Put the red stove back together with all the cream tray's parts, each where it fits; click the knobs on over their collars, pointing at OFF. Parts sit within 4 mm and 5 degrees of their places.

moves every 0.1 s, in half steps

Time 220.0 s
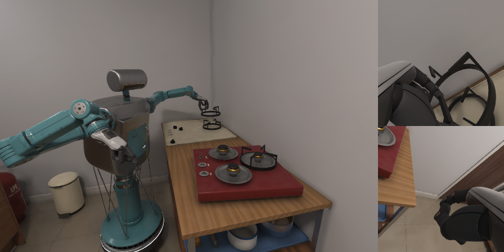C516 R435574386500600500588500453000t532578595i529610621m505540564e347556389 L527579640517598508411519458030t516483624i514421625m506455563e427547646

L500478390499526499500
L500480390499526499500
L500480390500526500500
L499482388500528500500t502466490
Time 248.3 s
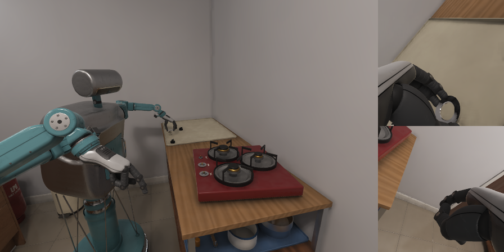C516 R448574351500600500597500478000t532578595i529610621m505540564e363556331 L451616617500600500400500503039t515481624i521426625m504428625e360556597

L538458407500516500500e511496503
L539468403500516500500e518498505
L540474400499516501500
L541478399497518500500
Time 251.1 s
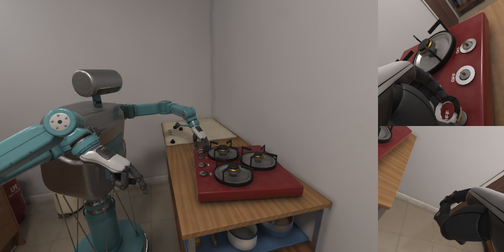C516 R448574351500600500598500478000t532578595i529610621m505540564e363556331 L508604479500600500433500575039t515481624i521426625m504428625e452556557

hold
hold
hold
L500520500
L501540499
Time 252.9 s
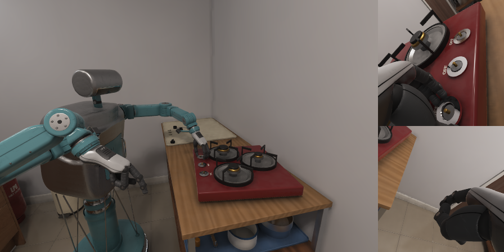C516 R448574351500600500598500478000t532578595i529610621m505540564e363556331 L508613479500600500433500575045t515484625i521423626m504425625e452559557

L497474505500498500500t501507500i500494500m500493500
L492450515500494500500t501504500i500496500
L476448545500484500500t500501500i500499500
L462462574500474500500t500499500
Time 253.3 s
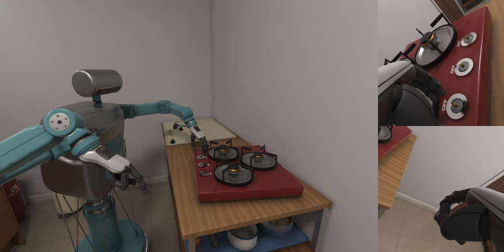C516 R448574351500600500598500478000t532578595i529610621m505540564e363556331 L504605486501600500427500569055t515489625i521418626m504419626e449555562

L455478594500468500500e449480581
L452492597501466501500e442486579
L452502597500466503500e436496573
L452508597500466503500
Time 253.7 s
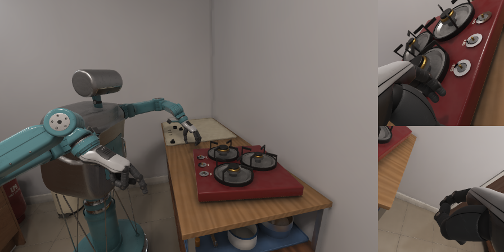C516 R448574351500600500598500478000t532578595i529610621m505540564e363556331 L494603506500600500412500548054t515488625i521418626m504418626e437553579

L451512598501466501500
L451514595501466501500
L451514595501466501500
L452516597500466500500
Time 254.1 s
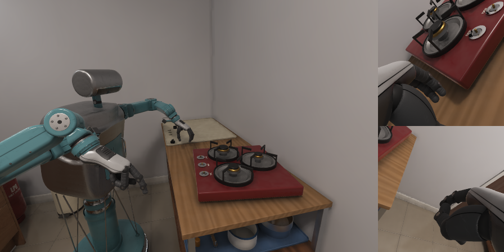C516 R448574351500600500598500478000t532578595i529610621m505540564e363556331 L483606527500600500403500524054t515488625i521418626m504418626e420555592

L452518597500466500500
L451518595501466501500
L452518594501466501500
L454520595501466501500
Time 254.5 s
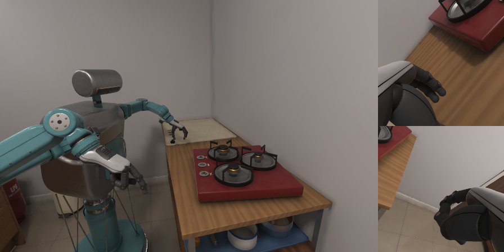C516 R448574351500600500598500478000t532578595i529610621m505540564e363556331 L473610547500600500400500499054t515488625i521418626m504418626e399555599

L452520597501466501500
L451520595501466501500
L452520594500468500500e411500502
L457518590500470500500
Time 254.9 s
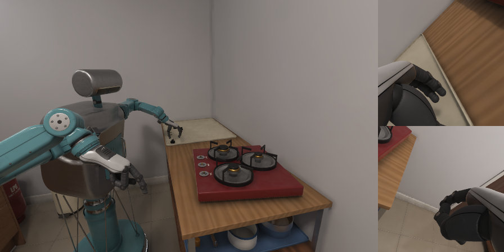C516 R448574351500600500598500478000t532578595i529610621m505540564e363556331 L462614568500600500403500474054t515488625i521418626m504418626e379554601

L465514572500474500500
L473512551501480501500
L487506528
hold
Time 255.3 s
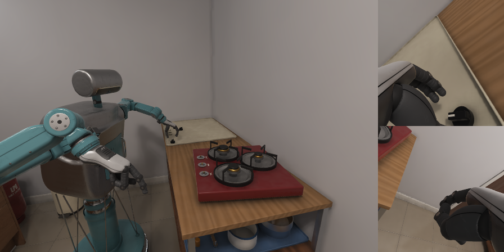C516 R448574351500600500597500478000t532578595i529610621m505540564e363556331 L457616577500600500407500464054t515488625i521418626m504418626e370554600

hold
L500500500
L500502500t500497500i500503500m500503500
L499518499i500502500m500501500
L499536499t500493499i500504499m500503499
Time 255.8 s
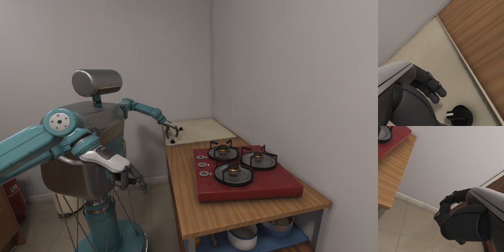C516 R448574351500600500598500478000t532578595i529610621m505540564e363556331 L457619577500600500407500464050t515486625i521420626m504420626e370554600

L499538499t499500500i500501500m500501500
L500534500t500496500i500504500m500503500
L500528500t500501500i500501500m500502500
L500526500t500496500i500503500
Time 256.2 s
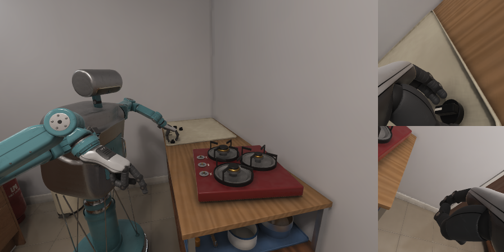C516 R448574351500600500598500478000t532578595i529610621m505540564e363556331 L457626577500600500407500464045t515483624i521424625m504423625e372554600

L500516500t500501500i500499500
Li500499500
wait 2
Lt500497500i500503500m500502500
Lt500495500i500505500m500505500
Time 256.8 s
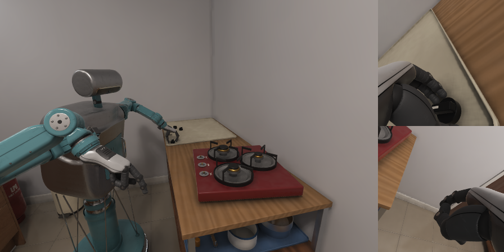C516 R448574351500600500598500478000t532578595i529610621m505540564e363556331 L457627577500600500407500464044t515483624i521423625m504423625e373554601

hold
Lt500496500i500505500m500505500
Lt500496500i500504500m500505500
Lt500496500i500502500m500505500
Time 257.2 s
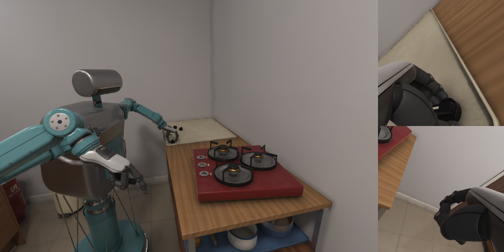C516 R448574351500600500598500478000t532578595i529610621m505540564e363556331 L457627577500600500407500464034t515478625i521429625m504430625e373554601

Lt500501500i500499500m500505500
Lt500495499i500504500m500501500
Lt501482495i500512497m500504498
Lt502475493i499516496m500506497
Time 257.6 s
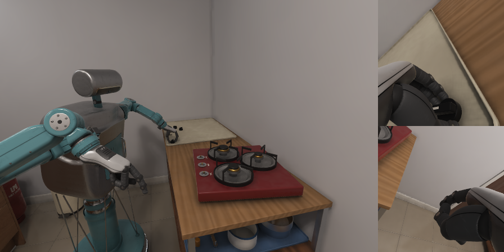C516 R448574351500600500598500478000t532578595i529610621m505540564e363556331 L457627577500600500407500464031t515477624i521430626m504432625e373554601

L500496497
L502472493m501508498
L508446482499504499500m501507498
L518436454500514500500t502477494i500515496e513508502
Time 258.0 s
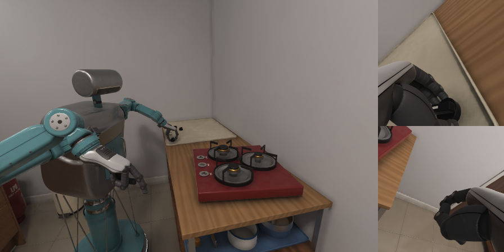C516 R448574351500600500598500478000t532578595i529610621m505540564e363556331 L458621575500600500406500465030t515476624i521430625m504432625e372554600

L527440425500522500500t502476493i500516495m500508497
L535452407500526500500
L535462401500528500500t502475492
L535470399500528500500t503474492i498516495
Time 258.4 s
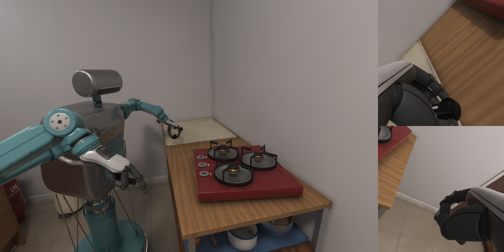C516 R448574351500600500597500478000t532578595i529610621m505540564e363556331 L465610557500600500402500482029t515476624i522431625m503432625e385555601

L537474397500528500500i498517495m501508497
L538478396499530501500t503473491m501509497
L538480396499530501500t503471491i499519495
L537484394500530500500t503471490e603492462
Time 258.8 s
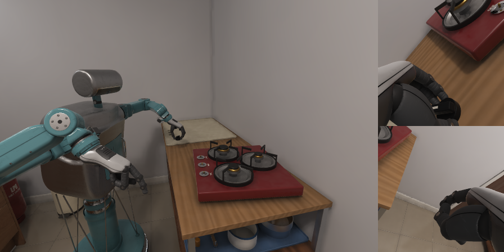C516 R448574351500600500597500478000t532578595i529610621m505540564e363556331 L473605534499600500400499504029t515476624i521430625m504432625e408555597

L537484394499528499500t503470490i499520494m501510497e597488456
L537486394499528499500
L538490396500530500500t503469489i500521493
L538490396500530500500m501511496
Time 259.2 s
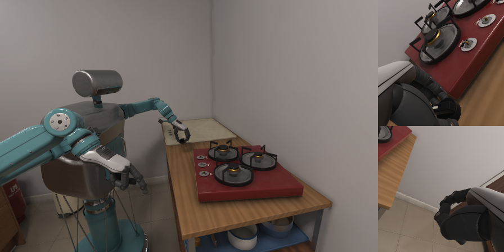C516 R448574351500600500597500478000t532578595i529610621m505540564e363557331 L481602512500600500403499526029t515476624i521430625m504432625e429553586

L537490394499530499500i499521493
L537492394499530499500e568492426
L538494396499530499500e561490424
L538494396499530499500e556496418
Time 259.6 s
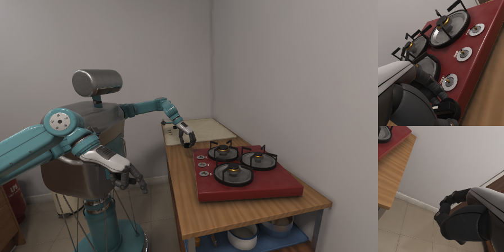C516 R448574351500600500597500478000t532578595i529610621m505540564e363556331 L490601489500600501412499547029t515476624i521431625m504432625e444552570

L537496394499530499500e550500415
L538498393497530500500e545502412
L540500395499528499500e538504407
L538502396499528499500e531506405
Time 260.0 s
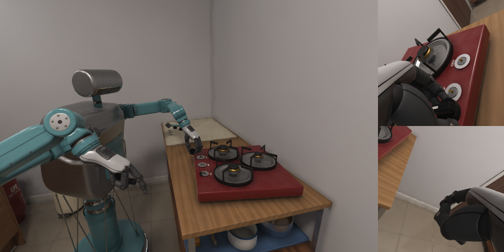C516 R448574351500600500597500478000t532578595i529610621m505540564e363556331 L498600466499600500424499565029t515476624i521431625m504432625e454552550

L538502396499530499500
L540506397499530499500
L538508402499528499500
L528508421499522499500
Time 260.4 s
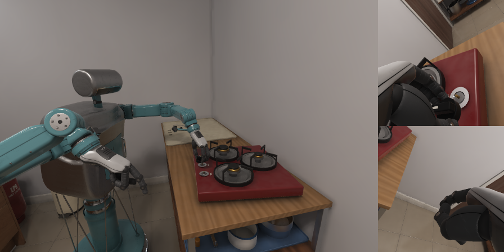C516 R448574351500600500597500478000t532578595i529610621m505540564e363556331 L506601444499600500440499580029t515476624i521431625m504432625e459555527

L522508443499516499500
L514504471
hold
hold
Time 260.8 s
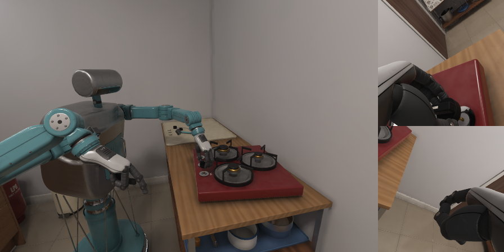C516 R448574351500600500598500478000t532578595i529610621m505540564e363556331 L509602436499600500446500584029t515476624i521431625m504432625e458556517

hold
L501518501500502500500
L501534501500504500500
L501538501
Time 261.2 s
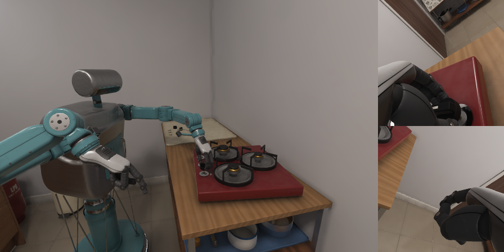C516 R448574351500600500598500478000t532578595i529610621m505540564e363556331 L510606436500600500447500585029t515476624i521431625m504432625e458558517

L501532501
L500526500
L500520500
hold
